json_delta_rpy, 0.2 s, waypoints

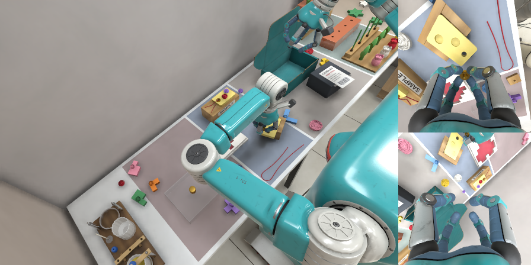R 432 -161 329, 28 30 -91, 95 8 32, 39, tips 0 -31 121, 21 0 119, 0 21 119, -21 0 119. L 375 21 106, 3 -2 -100, -96 -29 -2, 14, tips 0 15 123, 14 0 123, 0 -13 123, -14 0 123. Base. Camera 110 453 822, 48 -30 -82, -67 -74 -12

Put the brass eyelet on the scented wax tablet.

{"right": {"position": {"x": 64.7, "y": 33.7, "z": -18.8}, "rotation": {"roll": -13.7, "pitch": -2.8, "yaw": 7.9}, "grip": 0.42, "thumb": {"thumb_x": 0.0, "thumb_y": -2.0, "thumb_z": 1.7}, "index": {"index_x": 12.0, "index_y": 0.0, "index_z": 3.4}, "middle": {"middle_x": 0.0, "middle_y": 12.0, "middle_z": 3.4}, "ring": {"ring_x": -12.0, "ring_y": 0.0, "ring_z": 3.4}}, "left": {"position": {"x": -8.5, "y": -27.7, "z": -12.4}, "rotation": {"roll": 1.0, "pitch": 1.6, "yaw": 2.0}, "grip": 0.01, "thumb": {"thumb_x": 0.0, "thumb_y": -4.9, "thumb_z": -2.3}, "index": {"index_x": -9.1, "index_y": 0.0, "index_z": -4.3}, "middle": {"middle_x": 0.0, "middle_y": 7.7, "middle_z": -4.0}, "ring": {"ring_x": 8.0, "ring_y": 0.0, "ring_z": -4.1}}, "base": {"forward": 0.4, "left": 0.0, "turn_left": 0.0}}
